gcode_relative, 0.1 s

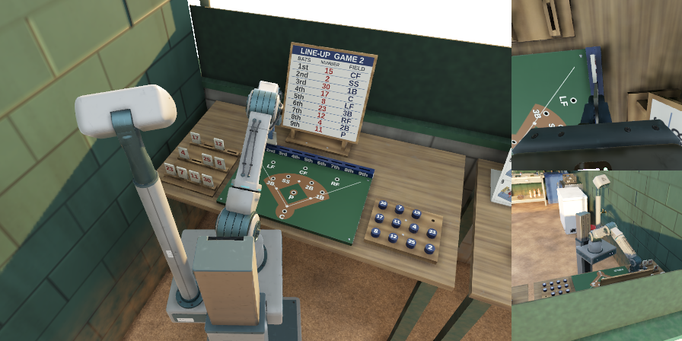R 679 -88 907, 0 0 -100, 93 -37 0, 5. Base. Camera -600 -130 1990, 70 7 -71, 4 -100 -5

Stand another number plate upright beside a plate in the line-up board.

G91 G1 X0.2 Y-0.2 Z-0.7 A0.0 B0.0 C0.0 S0.0
